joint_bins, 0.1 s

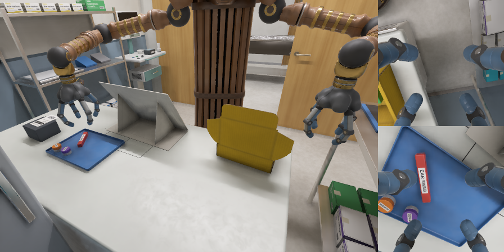R joints 92 80 -97 99 80 -84 -51, 518 -666 129, 0 2 -100, 53 85 1, 94, tips 0 -57 179, 57 0 179, 0 57 179, -57 0 179. L joints 69 79 -98 112 77 -87 -33, 604 374 139, 0 0 -100, -21 98 0, 89, tips 0 54 179, 55 0 179, 0 -54 179, -55 0 179. Torso joints 375. Base. Camera 1255 -55 549, -85 -11 -52, -11 99 -4

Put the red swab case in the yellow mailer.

129 125 126 123 124 131 121 123 128 128 128 128 128 128 128 128 128 128 128 128 128 127 127 128 127 129 128 116 128 128 128 128 128 128 128 128 128 128 128 128 130 128 128 128
